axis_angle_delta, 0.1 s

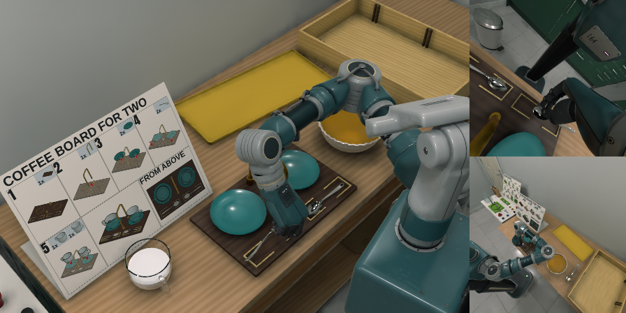R 328 -57 69, 16 0 -99, -98 13 -16, 0, tips 15 40 124, 23 52 125, 6 52 125, -10 42 56, -22 42 51. Base. Camera -22 625 1090, 40 -56 -72, -82 -57 -1

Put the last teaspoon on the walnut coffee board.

position: -0.5 -2.9 -1.2; rotation: -0.27 0.64 0.72 0.7; thumb: 0.0 0.7 -0.2; index: -0.1 -0.4 -0.1; middle: -0.1 -0.4 -0.2; ring: 0.0 -0.1 0.1; little: 0.0 0.0 0.0
base: 0.0 0.0 0.0
